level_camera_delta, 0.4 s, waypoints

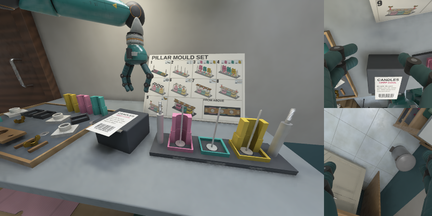R 400 -95 -138, 0 100 0, -42 0 91, 126, tips 0 -75 146, 12 74 147, -12 74 147. L -96 86 424, -1 100 -9, 91 -2 -42, 62, tips 0 40 145, 12 -39 147, -12 -39 147. Base. Head 40 22. Camera 221, 0 37 93, 100 0 0

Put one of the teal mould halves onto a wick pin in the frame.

R500500500500500500500 L337512528508503498501t500500500i500501500m500500500 B500500500
